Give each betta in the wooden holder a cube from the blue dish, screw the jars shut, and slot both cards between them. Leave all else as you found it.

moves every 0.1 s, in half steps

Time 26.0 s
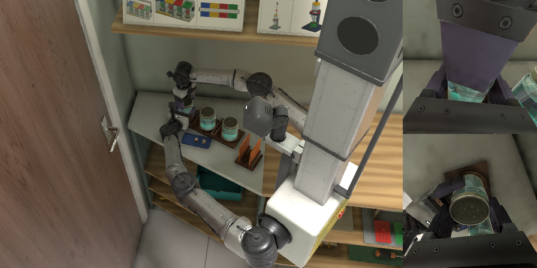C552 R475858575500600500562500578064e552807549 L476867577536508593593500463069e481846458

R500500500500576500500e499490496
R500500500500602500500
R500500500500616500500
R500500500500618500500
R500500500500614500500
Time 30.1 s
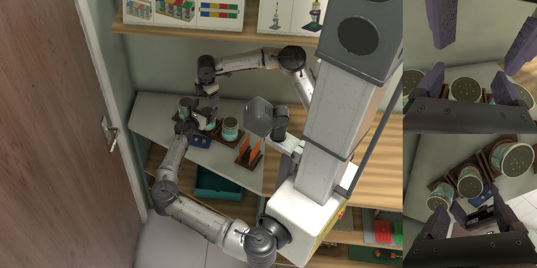C552 R500836561500600500563500422078e581780558 L500847561552509585585500448085e464833441

R503502514 L503502514 B496507500
R502500520 L502502520 B494509500
R504500524 L502500523 B493511500
R505502526 L505500526 B493512500
R504502527 L502500528 B492512500
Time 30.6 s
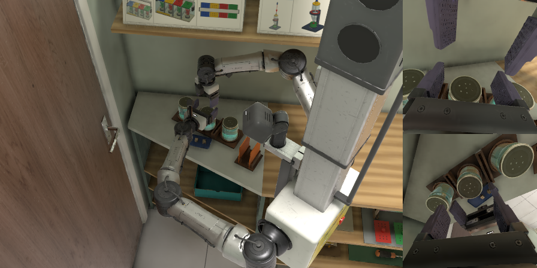C552 R500837560500600499563500422078e580781553 L500847560552509585585500448085e467834440

R502498531 L504500530 B492513500
R506500533 L506500530 B492514500
R504500530 L502500528 B492513500
R504500527 L502500528 B492512500
R504500527 L505500528 B493512499
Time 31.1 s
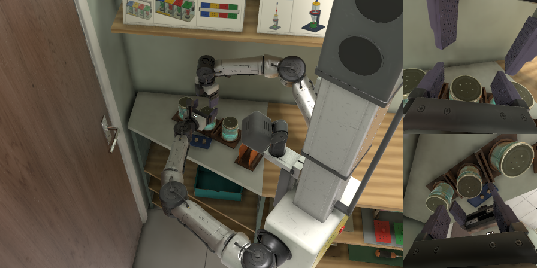C552 R499836560500600499563500422078e580783546 L499847560552509585585500448085e473834440

R505500526 L505500526 B493511499
R502500520 L502500520 B494509500
R504500516 L504500516 B496507500
R501500513 L501500513 B497505500
R500498511 L498498510 B498503500
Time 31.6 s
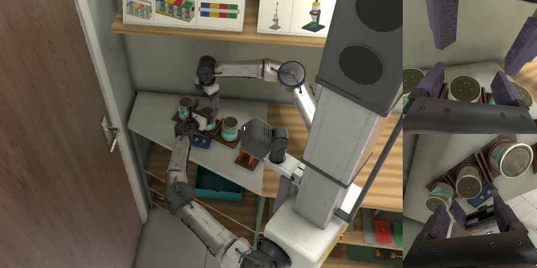C552 R500837560500600499563500422078e579785541 L500847560552509585585500448085e477834440

L501500504
hold
hold
hold
hold
